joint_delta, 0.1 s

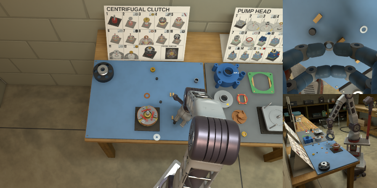R joints 58 9 138 -1 33 37, 482 -295 60, -1 0 -100, -8 -100 0, 9, tips 18 -13 131, 18 12 131, -18 7 130, -18 -5 130. Torso joints 346. Base. Camera 400 123 1199, 26 -31 -92, -77 -64 0

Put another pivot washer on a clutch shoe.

R420485494509522423491t500507496i500489494m500492495r500509495 B500500500
